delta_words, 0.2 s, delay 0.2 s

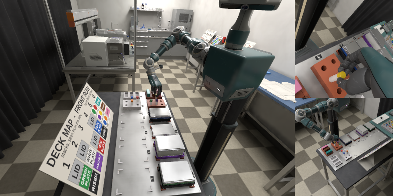R 92 525 857, -1 100 -4, 52 -3 -85, 9, tips 15 36 124, 24 60 125, 6 60 125, -10 43 56, -22 42 51. Base. Camera 613, 3 55 84, 100 -5 0

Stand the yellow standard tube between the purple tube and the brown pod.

R down 19 near 1 tipaway 0 close 9t501512496i499494498m500494498r500500500l500500500
